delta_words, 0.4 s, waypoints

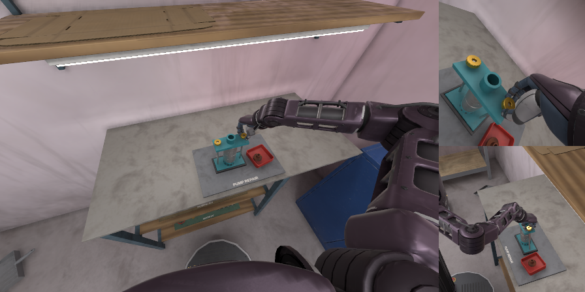R 99 437 401, 0 100 -1, -51 1 86, 19, tips 13 23 104, 21 54 106, 4 55 105, -8 34 48, -18 34 44. Base. Head -7 52. Camera 1526, 0 78 62, 100 0 0

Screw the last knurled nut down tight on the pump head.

R cw 18 close 15t503525491i497486495m500488495r499500499l500500500 B500500500 E502500
